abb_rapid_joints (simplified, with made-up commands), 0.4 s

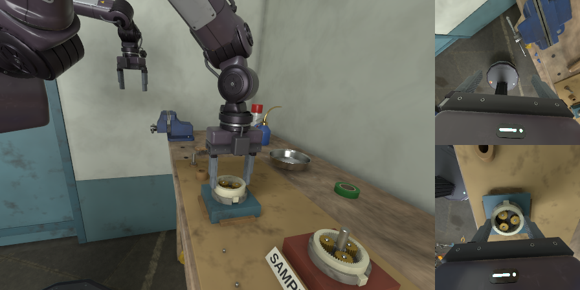R joints 36 135 -67 116 -55 22 49, 188 -578 78, 0 0 -100, 60 -80 0, 70. L joints 131 -4 -117 70 -78 48 159, 511 -34 240, 0 0 -100, 0 -100 0, 110. Torso joints 715. Base. Camera -196 -670 291, 90 30 -31, 33 -94 6
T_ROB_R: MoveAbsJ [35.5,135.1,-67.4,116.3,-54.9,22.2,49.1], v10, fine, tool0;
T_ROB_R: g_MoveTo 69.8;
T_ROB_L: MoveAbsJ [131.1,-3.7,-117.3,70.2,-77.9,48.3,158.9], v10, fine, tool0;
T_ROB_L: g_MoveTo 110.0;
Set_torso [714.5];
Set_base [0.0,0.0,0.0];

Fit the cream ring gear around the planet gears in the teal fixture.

T_ROB_R: MoveAbsJ [35.6,134.2,-68.6,116.2,-54.1,21.1,49.2], v20, fine, tool0;
T_ROB_R: g_MoveTo 59.8;
T_ROB_L: MoveAbsJ [131.1,-3.8,-117.3,70.0,-77.9,48.3,158.9], v10, fine, tool0;
Set_base [-0.1,-0.1,0.0];
